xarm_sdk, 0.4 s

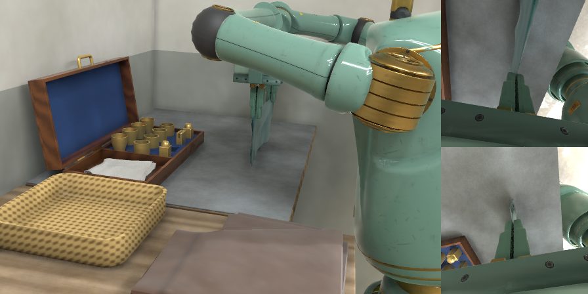R 453 -306 133, -1 1 -100, -99 -12 1, 2. L 428 -103 134, -1 -2 -100, -99 -13 1, 2. Base. Camera 64 1033 411, 35 -89 -29, -92 -38 5
right.set_servo_cartesian([453.3, -306.2, 133.0, 179.4, 0.5, -83.2])
right.set_gripper_position(13)
left.set_servo_cartesian([427.7, -103.1, 134.0, 179.5, -0.9, -82.4])
left.set_gripper_position(14)
base.move(0.0, 0.0, 0.0)

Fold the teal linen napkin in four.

right.set_servo_cartesian([441.6, -267.8, 141.4, 179.4, 0.5, -82.7])
right.set_gripper_position(0)
left.set_servo_cartesian([415.7, -65.1, 140.9, 179.3, -0.7, -82.4])
left.set_gripper_position(3)
base.move(0.1, 0.1, 0.0)
